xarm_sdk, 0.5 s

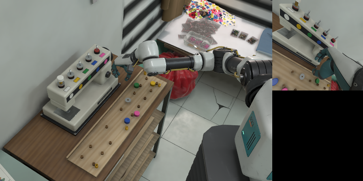R 430 -496 178, 0 0 -100, 86 -52 0, 31, tips 15 24 124, 24 70 125, 7 70 125, -10 40 66, -22 39 60. Base. Camera 439 494 1207, -5 -66 -75, -100 0 7
arm.set_servo_cartesian([430.2, -495.9, 177.7, 179.9, 0.1, 58.8])
arm.set_gripper_position(273)
arm.move_thumb(14.7, 23.9, 124.0)
arm.move_index(24.1, 69.8, 124.9)
arm.move_middle(6.6, 69.8, 124.8)
arm.move_ring(-9.8, 40.4, 66.2)
arm.move_little(-21.6, 39.4, 59.9)
base.move(0.0, 0.0, 0.0)

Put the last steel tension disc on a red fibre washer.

arm.set_servo_cartesian([395.0, -489.4, 74.0, 180.0, 0.0, 59.4])
arm.set_gripper_position(271)
arm.move_thumb(14.9, 24.5, 124.0)
arm.move_index(23.7, 69.5, 124.9)
arm.move_middle(6.6, 69.3, 124.9)
arm.move_ring(-9.8, 40.4, 66.0)
arm.move_little(-21.5, 39.4, 59.9)
base.move(-0.1, -0.2, 0.0)
